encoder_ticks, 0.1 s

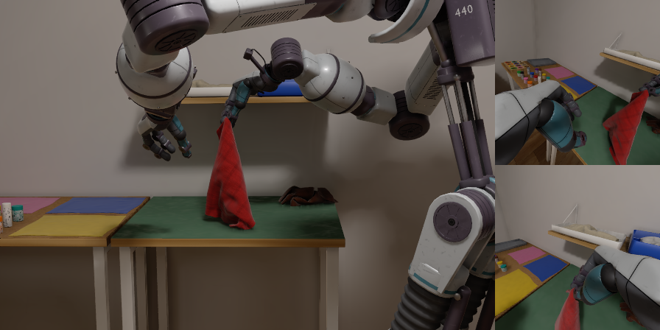R joints 56 28 -59 125 4 -97 100, 639 19 1045, 36 34 -87, 85 -50 16, 0, tips 20 51 153, 30 63 155, 6 59 153. L joints 45 83 -58 124 50 -20 79, 558 276 992, 8 -67 -74, -99 -12 0, 35, tips 21 -30 153, 30 -85 155, 6 -86 155. Torso joints 540. Base. Camera -784 1398 1202, 69 -71 -14, -72 -70 -1
2684,2367,1377,3471,2091,941,3188,0,20,51,153,30,63,155,6,59,153,2562,2989,1387,3460,2622,1821,2948,35,21,-30,153,30,-85,155,6,-86,155,540,0,0,2048

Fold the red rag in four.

2685,2367,1377,3469,2092,943,3188,0,24,69,146,29,48,149,7,55,151,2562,2988,1388,3461,2619,1819,2951,35,21,-30,153,30,-86,154,6,-86,155,540,0,0,2048
